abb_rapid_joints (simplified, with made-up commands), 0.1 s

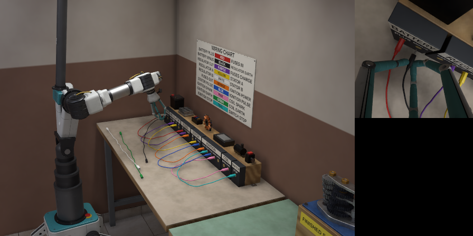R joints 109 0 -110 64 -90 71 -18, 686 128 56, 35 -4 -93, -12 -99 0, 5, tips 0 -19 197, 5 0 200, -2 0 199. Torso joints 267. Base. Camera -430 -2183 997, 44 83 -34, 88 -47 0
MoveAbsJ [109.4,0.4,-109.7,64.2,-89.8,71.1,-18.0], v10, fine, tool0;
g_MoveTo 4.8;
Set_thumb [0.0,-19.4,197.4];
Set_index [4.5,-0.2,200.1];
Set_middle [-2.5,0.2,199.1];
Set_torso [267.1];
Set_base [0.0,0.0,0.0];

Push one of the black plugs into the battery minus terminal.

MoveAbsJ [109.0,-0.3,-109.7,61.6,-89.8,71.3,-19.0], v150, fine, tool0;
g_MoveTo 27.3;
Set_thumb [0.0,-1.4,192.5];
Set_index [-25.5,-15.2,184.1];
Set_middle [25.5,-14.8,184.1];
Set_base [0.1,0.0,0.0];
